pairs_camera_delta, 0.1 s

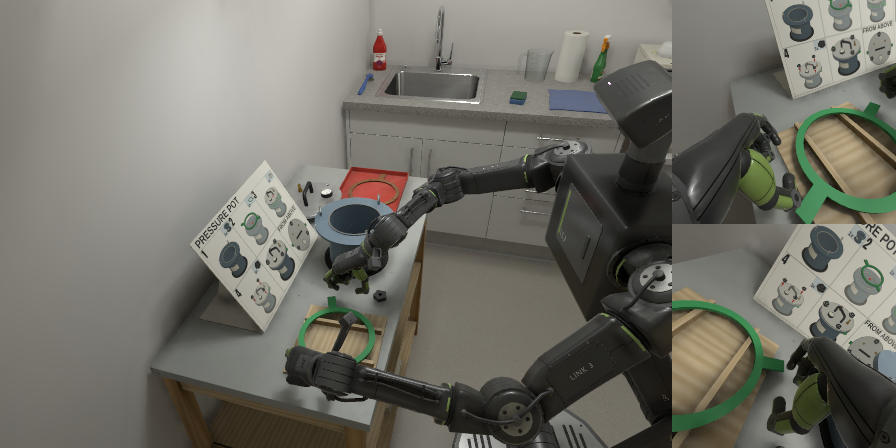R 30 180 1202, 2 86 52, -96 -12 24, 26, tips 16 19 107, 16 75 108, 6 44 74, -10 40 66, -21 39 60. L -44 314 1019, 23 43 87, 92 20 -34, 26, tips 17 -18 107, 16 -76 108, 6 -44 75, -10 -40 66, -22 -39 59. Base. Camera 910, -5 -81 -59

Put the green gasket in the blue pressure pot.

R: position x=-15 y=-4 z=+0 rotation rx=+2.6 ry=-5.9 rz=-4.8 grip=+1 thumb thumb_x=+0 thumb_y=+0 thumb_z=+0 index index_x=+0 index_y=+0 index_z=+0 middle middle_x=+0 middle_y=+0 middle_z=+0 ring ring_x=+0 ring_y=+0 ring_z=+0 little little_x=+0 little_y=+0 little_z=-1 | L: position x=+21 y=-2 z=-7 rotation rx=-0.3 ry=-7.9 rz=-5.9 grip=+1 thumb thumb_x=-1 thumb_y=+0 thumb_z=+0 index index_x=+0 index_y=+0 index_z=+0 middle middle_x=+0 middle_y=+0 middle_z=+0 ring ring_x=+0 ring_y=+0 ring_z=+0 little little_x=+1 little_y=+0 little_z=+0 | base forward=+0 left=+0 turn_left=+0.0
